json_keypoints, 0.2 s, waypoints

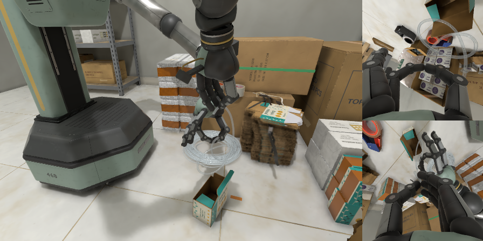R 605 -216 438, 4 37 -93, -78 59 19, 0, tips 0 -13 145, 23 -2 145, 0 3 148, -23 1 146. L 593 -189 296, 16 -69 -71, 84 47 -27, 0, tips 0 13 130, 23 -77 145, 0 -3 133, -23 -77 145. Camera 627 -646 603, -24 86 -46, 97 25 -3
{"right": {"points": [599.9, -259.8, 549.1, 613.0, -221.7, 435.6, 597.3, -210.0, 439.5], "thumb": [0.0, -13.4, 144.8], "index": [23.0, -1.6, 145.4], "middle": [0.0, 3.4, 148.2], "ring": [-23.0, 1.2, 145.7]}, "left": {"points": [574.0, -106.5, 380.9, 601.9, -184.6, 293.6, 585.1, -194.0, 299.0], "thumb": [0.0, 12.9, 130.3], "index": [23.0, -77.4, 144.8], "middle": [0.0, -2.8, 133.0], "ring": [-23.0, -77.3, 144.7]}}

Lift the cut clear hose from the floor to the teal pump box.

{"right": {"points": [601.9, -258.8, 543.4, 610.2, -221.5, 429.2, 594.4, -209.7, 433.7], "thumb": [0.0, -9.6, 143.1], "index": [23.0, -1.3, 145.5], "middle": [0.0, -1.7, 146.0], "ring": [-23.0, 0.9, 145.7]}, "left": {"points": [575.3, -101.4, 379.5, 604.1, -182.3, 295.0, 586.6, -190.9, 299.7], "thumb": [0.0, 4.4, 124.8], "middle": [0.0, 10.2, 124.0], "ring": [-23.0, -76.5, 145.5]}}
